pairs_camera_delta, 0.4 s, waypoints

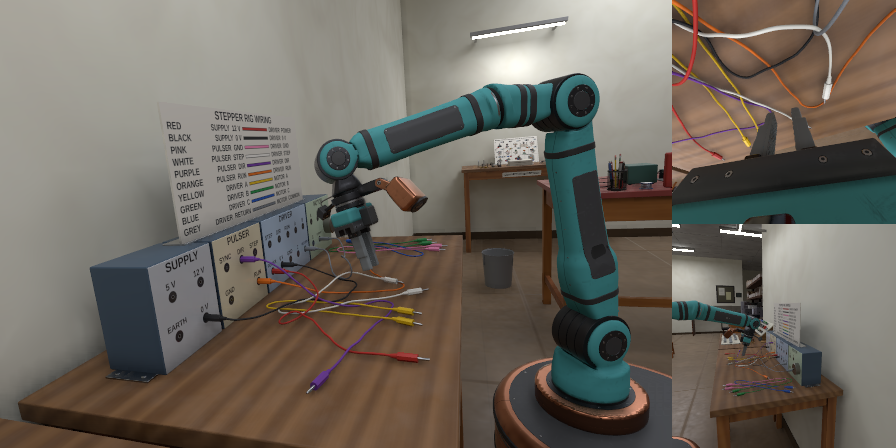R 71 81 849, 32 95 2, 49 -19 85, 22. Camera 310, -9 -98 -18

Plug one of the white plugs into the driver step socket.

position x=+66 y=-1 z=-24 rotation rx=-0.6 ry=-34.3 rz=-0.7
